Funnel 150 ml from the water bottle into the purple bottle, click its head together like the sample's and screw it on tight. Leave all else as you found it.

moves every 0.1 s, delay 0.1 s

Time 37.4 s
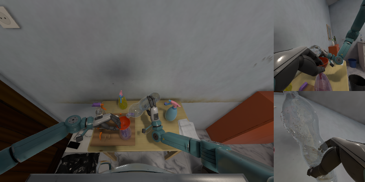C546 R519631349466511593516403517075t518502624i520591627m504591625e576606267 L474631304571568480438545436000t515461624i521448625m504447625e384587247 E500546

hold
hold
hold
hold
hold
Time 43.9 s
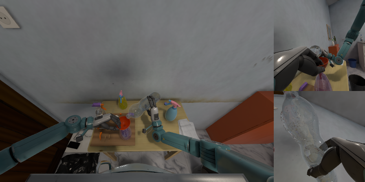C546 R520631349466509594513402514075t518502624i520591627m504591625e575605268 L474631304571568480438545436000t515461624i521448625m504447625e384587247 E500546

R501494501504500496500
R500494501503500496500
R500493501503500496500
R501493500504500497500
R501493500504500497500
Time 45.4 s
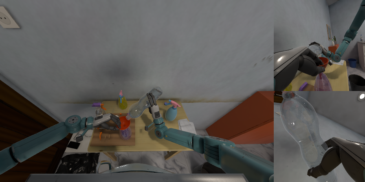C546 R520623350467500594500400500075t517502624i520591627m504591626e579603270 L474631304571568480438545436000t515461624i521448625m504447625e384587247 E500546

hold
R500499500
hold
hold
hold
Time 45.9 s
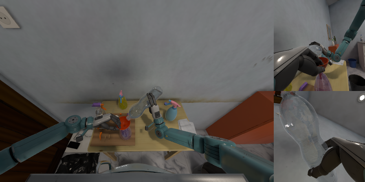C546 R520623350467499594499400499075t515502624i521591627m504591626e579603270 L474631304571568480438545436000t515461624i521448625m504447625e384587247 E500546

hold
R500498500
R500497500501500500500
R500496500
hold
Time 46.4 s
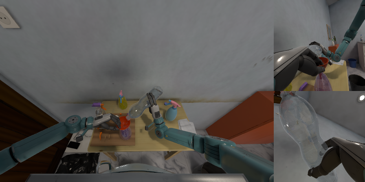C546 R520622350467499594499400498075t515502624i521591627m504591626e580603270 L474631304571568480438545436000t515461624i521448625m504447625e384587247 E500546

hold
R500498500500500499500
hold
R499499499500500500500
hold
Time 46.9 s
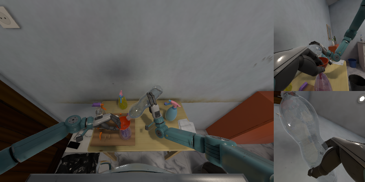C546 R520622350466499594498400498075t515502624i521591627m504591626e580603271 L474631304571568480438545436000t515461624i521448625m504447625e384587247 E500546

hold
R500498500
hold
R500497500
R500497500500500499500
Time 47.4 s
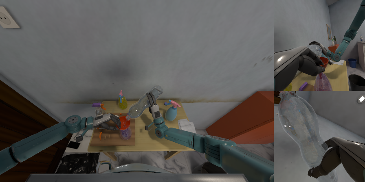C546 R520622350466498594498400498075t515502624i521591627m504591626e580603270 L474631304571568480438545436000t515461624i521448625m504447625e384587247 E500546

hold
R500499500500500500500
hold
hold
hold
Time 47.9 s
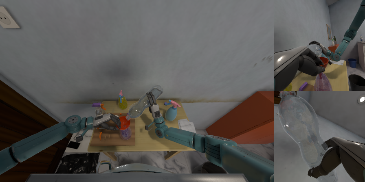C546 R520621350467498594497400497075t515502624i521591627m504591626e580602271 L474631304571568480438545436000t515461624i521448625m504447625e384587247 E500546

hold
R500500500
hold
hold
hold
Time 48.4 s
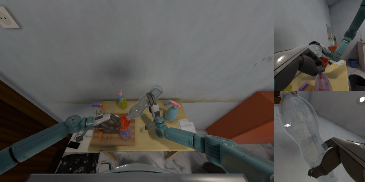C546 R520621350467498594497400497075t515502624i521591627m504591626e580602271 L474631304571568480438545436000t515461624i521448625m504447625e384587247 E500546

hold
hold
hold
hold
hold
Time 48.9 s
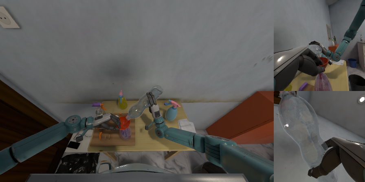C546 R520621350467498594497400497075t515502624i521591627m504591626e580602271 L474631304571568480438545436000t515461624i521448625m504447625e384587247 E500546

R500498500
hold
hold
hold
hold
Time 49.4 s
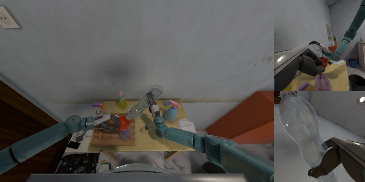C546 R520621350467498594497400497075t515502624i521591627m504591626e580602271 L474631304571568480438545436000t515461624i521448625m504447625e384587247 E500546

R500498499500500500500
R500497499
hold
R500498500500500500500
hold
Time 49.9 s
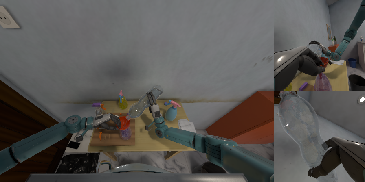C546 R520621350467498594497400497075t515502624i521591627m504591626e581602271 L474631304571568480438545436000t515461624i521448625m504447625e384587247 E500546

hold
hold
hold
R500498500500500500500
R500497500
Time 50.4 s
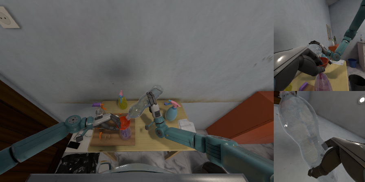C546 R520621350467498594497400497075t515502624i521591627m504591626e581602271 L474631304571568480438545436000t515461624i521448625m504447625e384587247 E500546

R499496499501500500500
R500497499501500499500
hold
R500499500
hold
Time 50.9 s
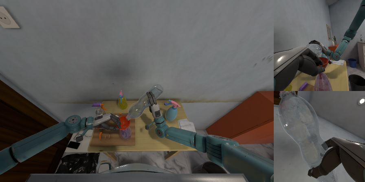C546 R520620350467497594496400495075t515502624i521591627m504591626e582602271 L474631304571568480438545436000t515461624i521448625m504447625e384587247 E500546

hold
Lt501486495i499509496m500505497
hold
R500498500
R500497500
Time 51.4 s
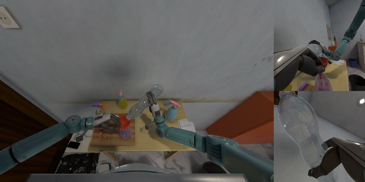C546 R520620350467497594495400495075t514502624i521591627m504592625e581602271 L474631304571568480438545436000t515461624i520448625m504447625e384587247 E500546

hold
hold
hold
hold
R499498499500500500500
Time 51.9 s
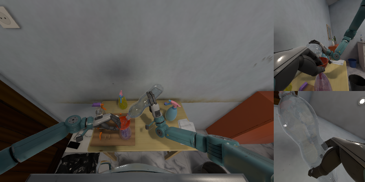C546 R520619350467497594495400495075t514502624i521591627m504592625e582602271 L474631304571568480438545436000t515461624i520448625m504447625e384587247 E500546

R499497499
hold
R500497500500500500500
hold
hold
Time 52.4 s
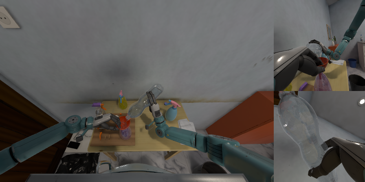C546 R520618349467497594495400495075t514502624i521591627m504592625e582602271 L474631304571568480438545436000t515461624i520448625m504447625e384587247 E500546

R500499500500500500500
hold
hold
hold
R500500500
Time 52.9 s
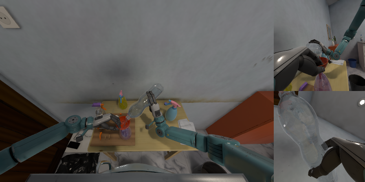C546 R520618349467496594495400494075t514502624i521591627m504592625e582601271 L474631304571568480438545436000t515461624i520448625m504447625e384587247 E500546

R500501500
hold
hold
hold
hold
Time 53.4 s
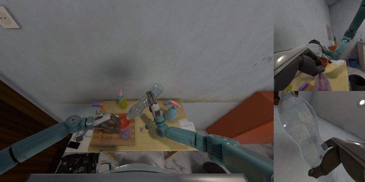C546 R520618350467496594495400494075t514502624i521591627m504592625e582602271 L474631304571568480438545436000t516461624i520447625m504447625e384587247 E500546

R500508500496500503500
R501517501493500506500
R501520500491500509500
R500517500491500510500
R499513499491500509500
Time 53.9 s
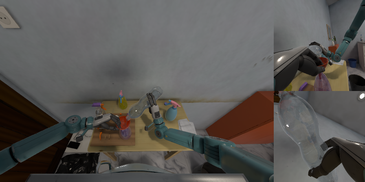C546 R520624350466501594502400502075t514502624i521591627m504592625e579603270 L474631304571568480438545436000t516461624i520448625m504447625e384587247 E500546

R498510498491500508500
R499506499494500505500
hold
hold
R500499499
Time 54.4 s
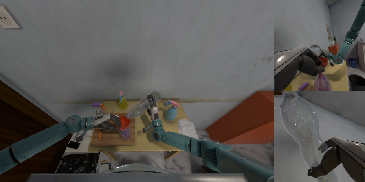C546 R520630349466509593514402514075t517502624i520591627m504591626e576605268 L474631304571568480438545436000t516461624i520448625m504447625e384587247 E500546

hold
hold
hold
hold
hold
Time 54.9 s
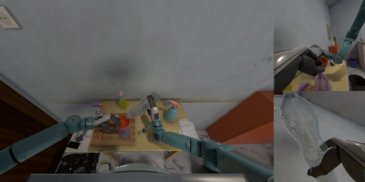C546 R520630349466509593513402514075t517502624i520591627m504591626e577605268 L474631304571568480438545436000t516461624i520448625m504447625e384587247 E500546

hold
hold
hold
hold
hold
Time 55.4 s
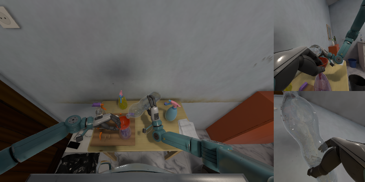C546 R520630349466509593513402514075t517502624i520592627m504591626e577605268 L474631304571568480438545436000t516461624i520448625m504447625e384587247 E500546

hold
hold
hold
hold
hold
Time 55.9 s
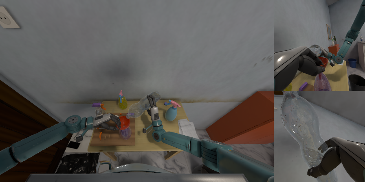C546 R520630349466509593513402514075t517502624i520591627m504591626e577605268 L474631304571568480438545436000t516461624i520448625m504447625e384587247 E500546

hold
hold
hold
hold
hold
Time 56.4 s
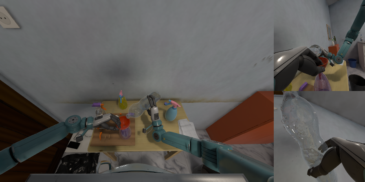C546 R520630349466509593513402514075t517502624i520592627m504591626e577605268 L474631304571568480438545436000t516461624i520448625m504447625e384587247 E500546

hold
hold
hold
hold
hold
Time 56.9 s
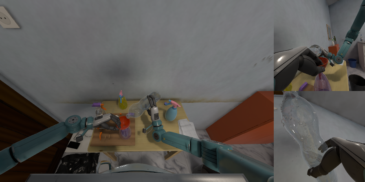C546 R520630349466509593513402514075t517502624i520592627m504591626e577605268 L474631304571568480438545436000t516461624i520448625m504447625e384587247 E500546

hold
hold
hold
hold
hold
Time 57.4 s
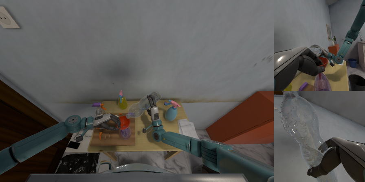C546 R520630349466509593513402514075t517502624i520592627m504591626e577605268 L474631304571568480438545436000t516461624i520448625m504447625e384587247 E500546

hold
hold
hold
hold
hold
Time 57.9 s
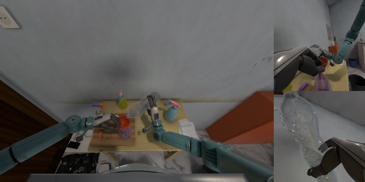C546 R520630349466509593513402514075t517502624i520592627m504591626e577605268 L474631304571568480438545436000t516461624i520448625m504447625e384587247 E500546

hold
hold
hold
hold
hold
